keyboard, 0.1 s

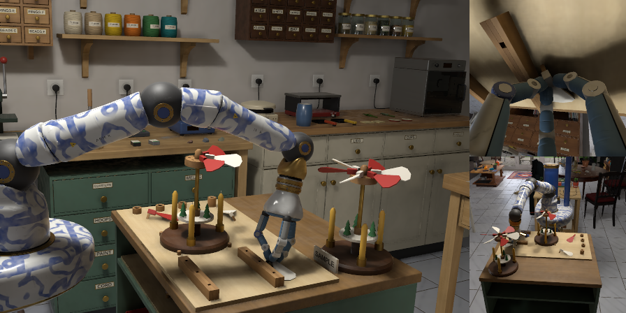R 104 480 1121, -19 94 -27, 93 9 -35, 5, tips 0 -9 145, 13 8 146, -6 2 144. Base. Camera 519, 1 22 98, 100 -4 0

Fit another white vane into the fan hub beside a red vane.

> r8 x5
